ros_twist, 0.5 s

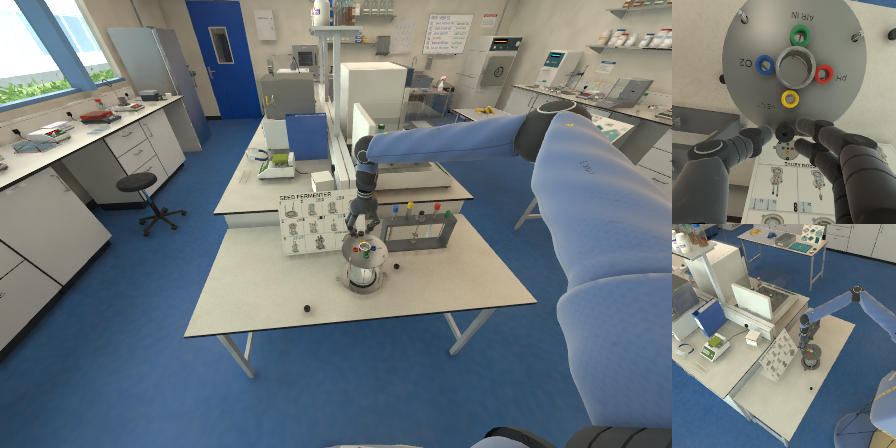R 835 -205 1005, 0 0 -100, -6 100 0, 28, tips 0 -26 177, 15 25 178, -15 25 178. Base. Camera 143 -16 1646, 76 -9 -65, -12 -99 0

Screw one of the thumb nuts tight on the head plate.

twist: {linear: {x: 0.003, y: 0.001, z: 0.001}, angular: {x: 0.00, y: -0.01, z: 1.87}}
gripper: {position: 0.029}
thumb: {thumb_x: 0.000, thumb_y: 0.000, thumb_z: 0.000}
index: {index_x: 0.000, index_y: 0.000, index_z: 0.000}
middle: {middle_x: 0.000, middle_y: 0.000, middle_z: 0.000}
cmd_vel: {linear: {x: 0.000, y: 0.000}, angular: {z: 0.000}}
